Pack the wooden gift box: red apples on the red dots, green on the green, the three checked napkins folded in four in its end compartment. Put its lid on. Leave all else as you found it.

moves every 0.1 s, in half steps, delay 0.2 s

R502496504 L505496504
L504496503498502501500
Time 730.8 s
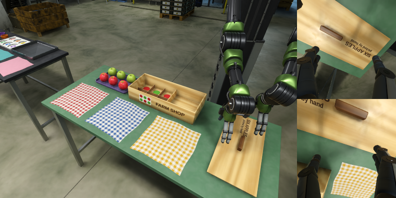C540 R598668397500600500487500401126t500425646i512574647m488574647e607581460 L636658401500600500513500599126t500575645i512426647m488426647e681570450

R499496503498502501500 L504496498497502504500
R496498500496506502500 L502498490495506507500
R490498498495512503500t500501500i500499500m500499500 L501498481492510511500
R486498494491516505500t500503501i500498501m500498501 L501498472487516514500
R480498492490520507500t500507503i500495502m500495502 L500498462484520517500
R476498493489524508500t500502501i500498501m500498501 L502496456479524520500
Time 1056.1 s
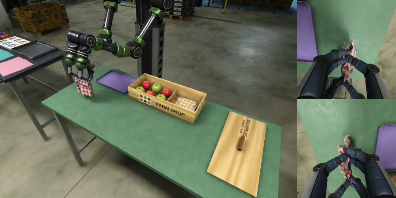C540 R390648489501600501552498585000t500495642i512507644m488507644e417629580 L410648476501600501448502415000t500504641i512492644m488492645e478628543

B500555500
L506498499 B501559500
B501563500
B500566499
B500568499
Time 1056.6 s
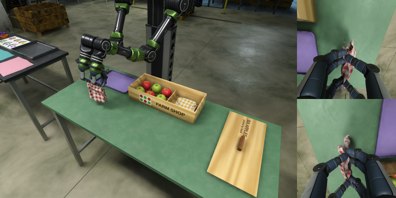C540 R415648473501600501552498585000t500495642i512507644m488507644e441629565 L435648461501600501447502415000t500504641i512492644m488492645e502628527

B501569499
B501570500
B500571500
B500570499
B501569499
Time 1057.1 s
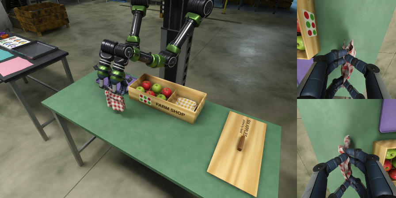C540 R448648453501600501552498585000t500495642i512507644m488507644e473629545 L468648440501600501447502415000t500504641i512492644m488492645e534628508

B501567500
B500565500
B500561499
B501558499
B501554500
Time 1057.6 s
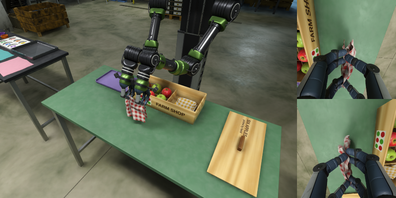C540 R479648433501600501553498585000t500495642i512507644m488507644e505629525 L499648421501600502447502415000t500504641i512492644m488492645e566628488

B500549500
B500544499
B500538499
B500532500
B500526500
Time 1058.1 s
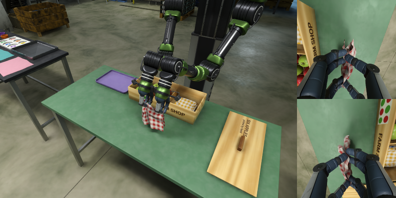C540 R503648419501600501553498585000t500495642i512507644m488507644e529629510 L522648406501600502447502415000t500504641i512492644m488492645e590628472

B500520500
B500513500
B500506500
hold
hold
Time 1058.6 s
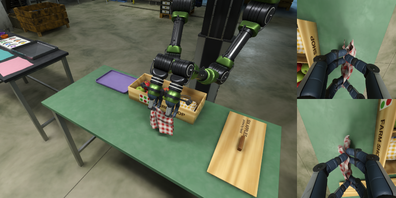C540 R512648413501600501553498585000t500495642i512507644m488507644e541629503 L532648400501600502447502415000t500504641i512492644m488492645e601628465

R499498503 L499498503
hold
hold
hold
hold
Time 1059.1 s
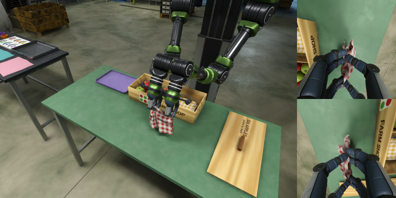C540 R512648413501600501553498585000t500495642i512507644m488507644e541629503 L531648401501600501447502415000t500504641i512492644m488492645e601628465

hold
hold
hold
hold
R505498509 L506498508
R511498517 L512498514
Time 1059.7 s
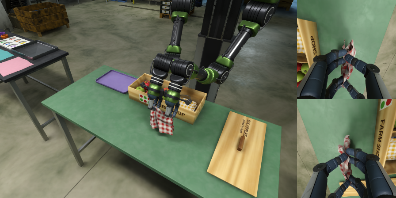C540 R512648413501600501553498585000t500495642i512507644m488507644e541629503 L532648401501600501447502415000t500504641i512492644m488492645e601628465

R522500529 L524498528
R532498540 L534498539
R545498551 L546500553
R552498561 L552500561
R555500566 L557500565
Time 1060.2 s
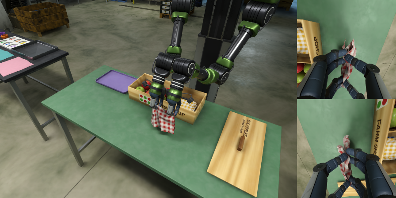C540 R515648417501600501553498585000t500495642i512507644m488507644e543631506 L535648404501600501447502415000t500504641i512492644m488492645e604631468

R556500568500498500500 L558500567500498500500
R556502568 L558500567
R553502567 L555504566
R550506564 L552508565
R547510563 L549512562
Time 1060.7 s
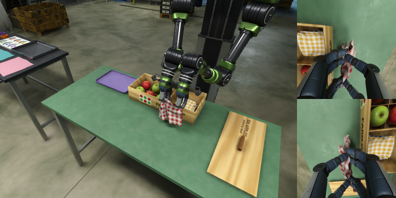C540 R527648430501600501552499585000t500495642i512507644m488507644e548639516 L546648418500600501448501415000t500504641i512492644m488492645e613640477

R543516561 L545516560
R540520558 L542518557
R536522556 L537522557
R533524555 L535524554
R533526553 L533526553
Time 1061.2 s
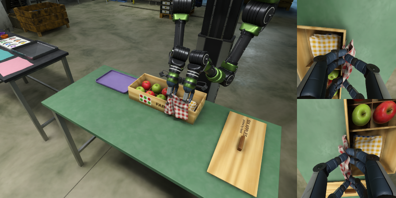C540 R537651443501600501552499585000t500495642i512507644m488507644e553646528 L557651431500600501448501415000t500504641i512492644m488492645e622646486

R529528550 L531528549
R526530545 L529530546
R524530541 L526532541
R520532534 L520534534
R518534529 L518534529
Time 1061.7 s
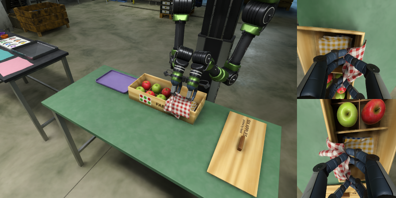C540 R544657454501600501552499585000t500495642i512507644m488507644e556650540 L563657442501600501448501415000t500504641i512492644m488492645e632650494

R516534526 L516534526
R516534526 L516534526
R514532527 L516534526
R514532527 L516532526
R514532527 L516532526
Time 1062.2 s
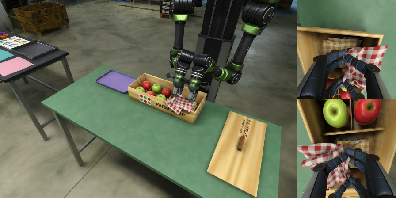C540 R548664460501600501552499585000t500495642i512507644m488507644e557652549 L567664448501600501448501415000t500504641i512492644m488492645e640652500

R516532526 L516530526
R516530526 L518530525
R515526524 L515528524
R515526524 L515526524
R512524523 L514524522
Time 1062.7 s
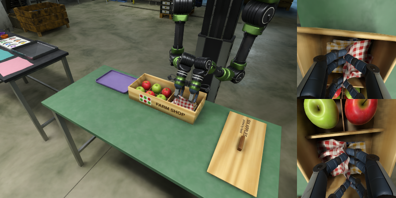C540 R551672466501600501552498585000t500495642i512507644m488507644e557653558 L571671454501600501448501415000t500504641i512492644m488492645e648653504

R511522521 L513522520
R510518519 L512520519
R509516518 L511516517
R508514516 L509512513
L507508510
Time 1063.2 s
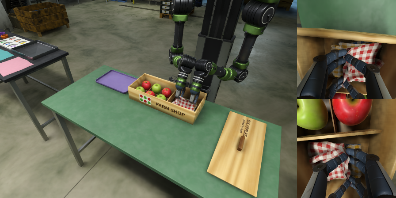C540 R553677470501600501552499585000t500495642i512507644m488507644e557653565 L573677458501600501448501415000t500504641i512492644m488492645e654653508

hold
hold
hold
R502502504 L502502504
R504506507 L505506504
R506506511 L506506508
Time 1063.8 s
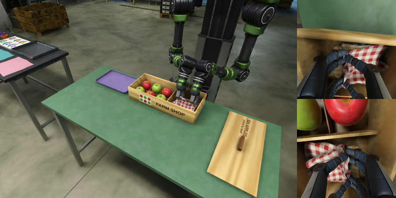C540 R554679472501600501552499585000t500495642i512507644m488507644e557653567 L574679460501600501448501415000t500504641i512492644m488492645e656653509

R506504511 L507504510i500513494
Rt500508496i500493497m500493497 Lt500494497i500507497m500508496
Rt500495501i500504500m500504500 Lt500507502i500496500m500496500
Rt500485504i500512502m500512502 Lt500516504i500489502m500489502
Rt500484504i500513502m500514502 Lt500517504i500487502m500487502
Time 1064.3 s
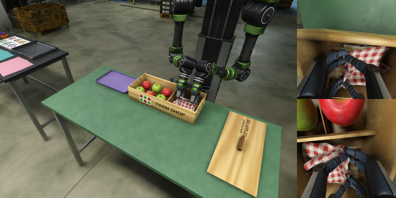C540 R555680473501600501552498585000t500495642i512507644m488507644e556653569 L575680461501600501448501415000t500504641i512492644m488492645e658653509

Lt500512503
Rt500495501i500504501m500505501 Li500496501m500496501
Rt500499500m500501500 Lt500501500m500499500
L499498503502500499500
R502498504505500497500 L502498504505500497500
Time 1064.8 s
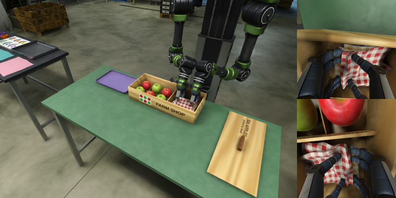C540 R555680473501600501552498585023t500479645i512519646m488520646e556653569 L575680461501600501448501415024t500521645i512480646m488480647e658653509

R503498505511500494500 L502496504510500493500
R504496507517500489500 L503496505515500490500
R506494506520500487500 L504494507520500487500
R506492508524500485500 L506492508524500485500
R507488510524500485500 L506488511524500485500
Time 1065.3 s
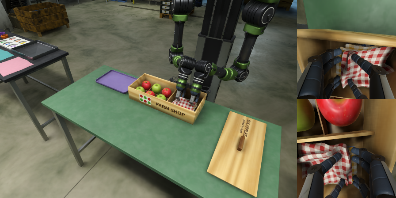C540 R556680474505600508552490585024t500479645i512520647m488520646e557653566 L576680462505600508448509415024t500521645i512480647m488480646e655653508

R506484511520500487500 L506484511520500487500
R505478509518500491500 L505480509518500491500
R503470505511500494500 L504472507511500494500
R502464504 L502464504
R500456500498500501500 L500454500498500501500
